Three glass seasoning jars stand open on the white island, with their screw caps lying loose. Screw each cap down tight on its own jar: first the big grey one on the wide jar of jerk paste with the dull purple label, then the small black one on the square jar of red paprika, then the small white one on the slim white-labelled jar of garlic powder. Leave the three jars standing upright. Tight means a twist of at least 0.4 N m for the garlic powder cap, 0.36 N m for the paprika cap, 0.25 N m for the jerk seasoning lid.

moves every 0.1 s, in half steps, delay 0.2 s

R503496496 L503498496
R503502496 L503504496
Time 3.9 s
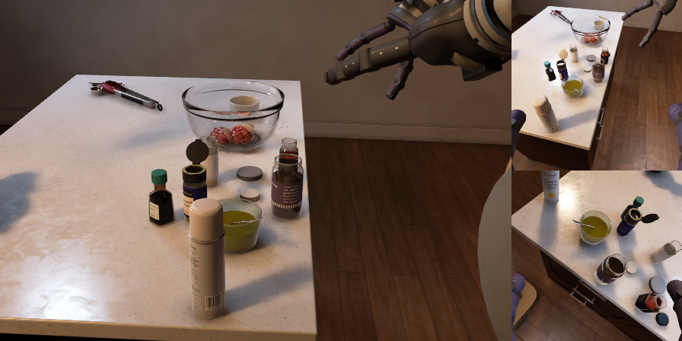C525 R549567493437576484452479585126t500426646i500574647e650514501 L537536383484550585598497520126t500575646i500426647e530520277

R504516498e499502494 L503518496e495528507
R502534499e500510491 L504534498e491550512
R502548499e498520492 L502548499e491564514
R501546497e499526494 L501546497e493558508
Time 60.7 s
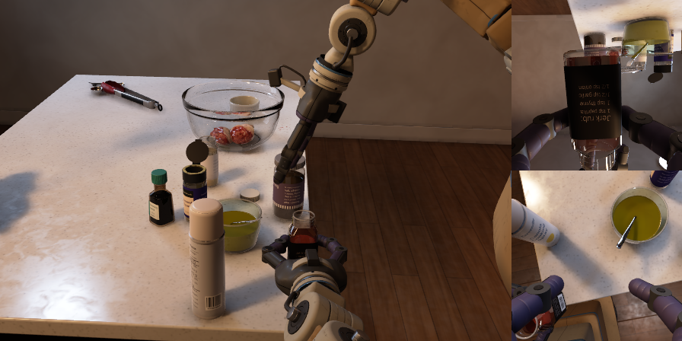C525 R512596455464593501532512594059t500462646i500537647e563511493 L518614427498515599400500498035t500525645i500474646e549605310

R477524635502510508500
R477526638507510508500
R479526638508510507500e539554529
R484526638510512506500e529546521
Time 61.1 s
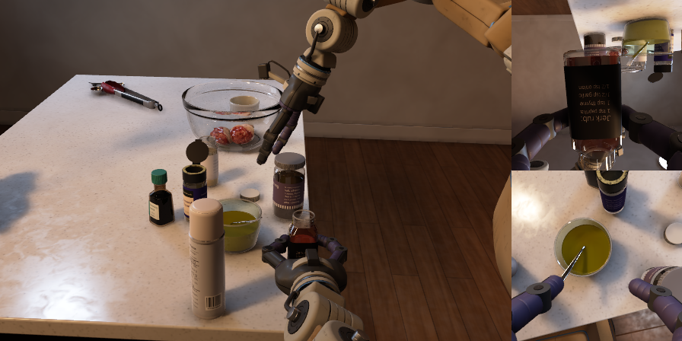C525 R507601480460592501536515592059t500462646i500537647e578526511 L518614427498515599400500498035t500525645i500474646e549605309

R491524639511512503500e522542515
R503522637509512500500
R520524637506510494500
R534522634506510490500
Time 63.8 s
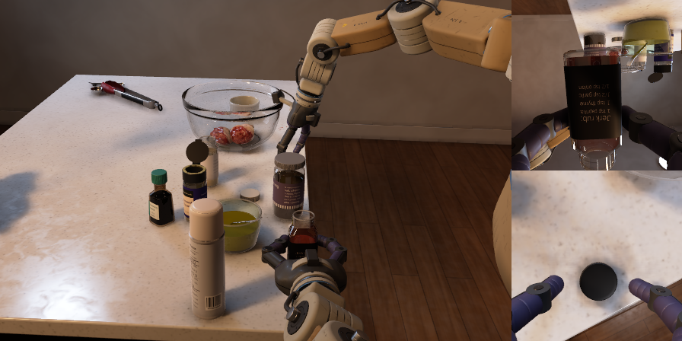C525 R521638560477596516555499584059t500462646i500537647e576549514 L518614426498515599400500498035t500525645i500474646e549605309

R503506496
hold
hold
R503494496t500505500i500495500
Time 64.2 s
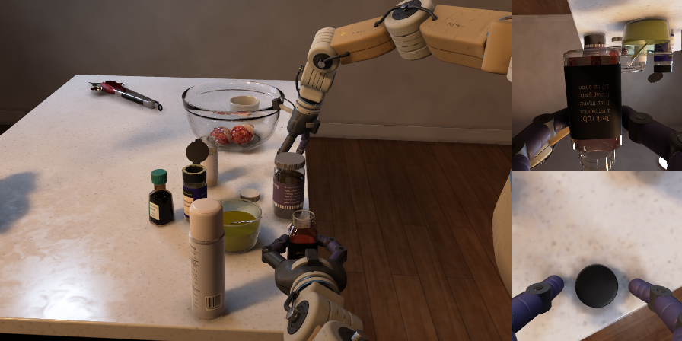C525 R521642560477596516555499584059t500462646i500537646e575551513 L518614426498515599400500498035t500525645i500474646e549605309

hold
Ri500495500
Rt500504500i500495500
Rt500504500i500495500
Rt500504500i500495500
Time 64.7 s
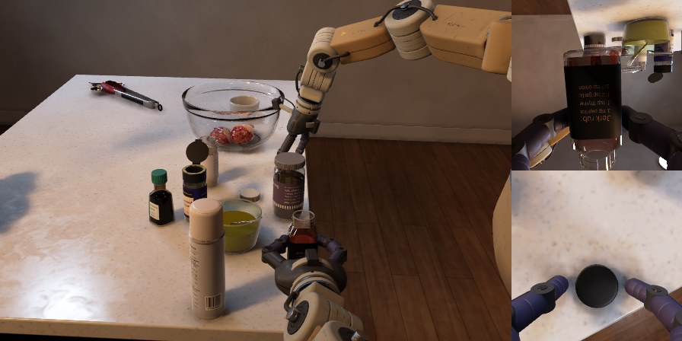C525 R521642560477596516555499584051t500466646i500533647e575551513 L518614427498515599400500498035t500525645i500474646e549605309

Rt500504500i500495500
Rt500504500i500495500
Rt500504500i500495500
Rt500504500i500495500
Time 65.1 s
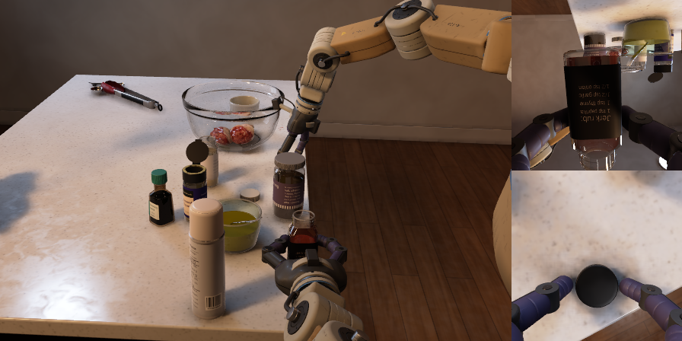C525 R521641560477596516555499584041t500471646i500528647e575551513 L518614426498515599400500498035t500525645i500474646e549605309

Rt500506498i500490497
Rt500519493i500472488
Rt500530486i500457476
R503492496t500532485i500455474
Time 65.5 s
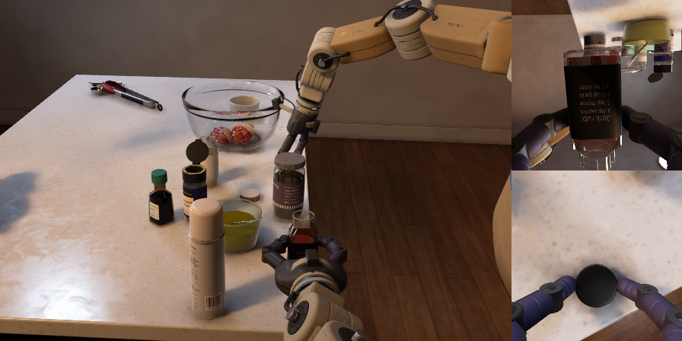C525 R521641560477596516555499584035t500473646i500525647e575551513 L518614426498515599400500498035t500525645i500474646e549605309

R503472496t500532485i500455474
R502446495
R497410481501496502500
R488384465503490505500
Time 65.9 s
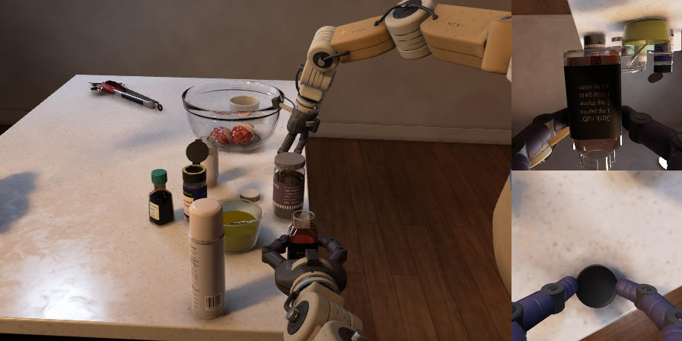C525 R521640560477596516555499584032t500475645i500523646e576550513 L518614427498515599400500498035t500525645i500474646e549605309

R470390437505478509500
R455414408508468511500e533468507
R444436387512460514500
R446452379512456514500
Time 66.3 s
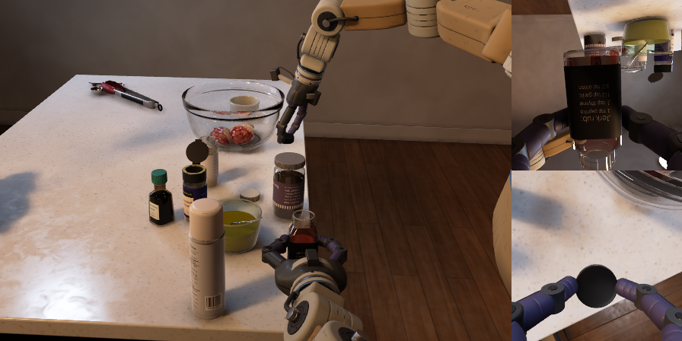C525 R518621554472595516548500587032t500475645i500523646e584542516 L518614426498514599400500498035t500525645i500474646e549605309

R455460374512454509500
R465458369512452505500
R478456362510452501500
R490456364508452498500e475470488
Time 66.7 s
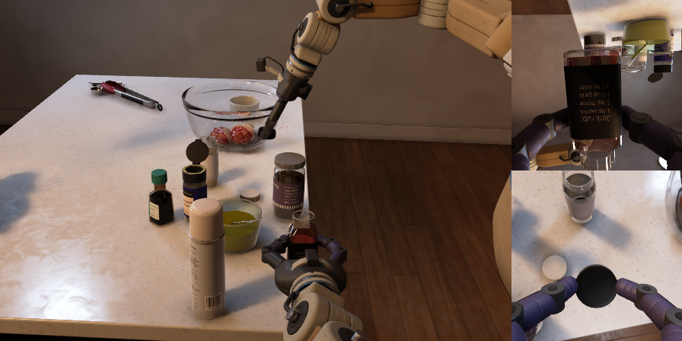C525 R506610531460590514521494598032t500475645i500523646e588539517 L518614427498514599400500498035t500525645i500474646e549605309

R504456364507450492500e468462483
R514458365505450488500e464458479
R526458368501450486500e464458476
R539458370500450484500
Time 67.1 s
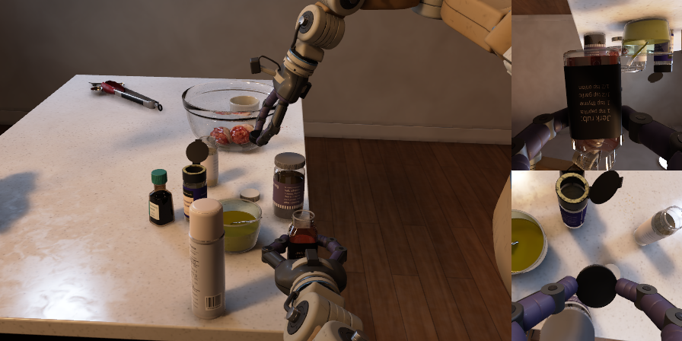C525 R503601503457590507487486598032t500475645i500523646e584533515 L518614426498514599400500498035t500525645i500474646e549605309

R552458374498450480500
R564460374495450478500e476446468
R568462377492452477500e480446468
R566464378491454480500e475456466
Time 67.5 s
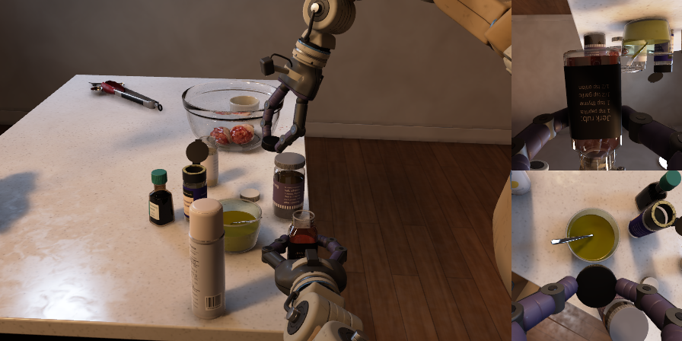C525 R510594477466594495453487587032t500475645i500523646e578525510 L518614427498514599400500498035t500525645i500474646e549605309

R549474376491454487500e464468463
R530484375492456493500e454472457
R515492397494466497500e458480459
R507496425495478498500
